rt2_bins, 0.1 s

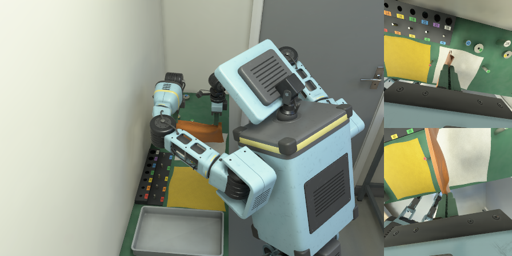R 462 -21 216, -1 1 -100, 72 -69 -1, 2. L 592 115 216, 0 0 -100, 72 -70 0, 2. Base. Camera -475 852 1148, 63 -49 -60, -62 -79 0

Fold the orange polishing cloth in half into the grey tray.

0 128 128 128 128 128 128 249 128 128 128 128 128 128 251 126 131 128
